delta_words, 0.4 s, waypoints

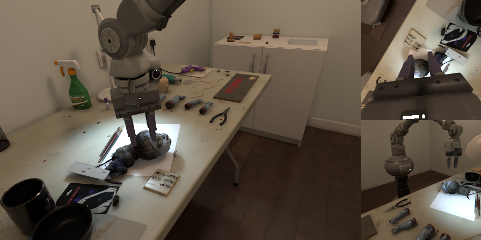R -105 286 419, 1 100 0, -94 1 -34, 36. Camera 1178, -3 51 86, 100 6 0

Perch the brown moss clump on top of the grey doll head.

R left 81 down 90 near 57 cw 14 tipleft 1
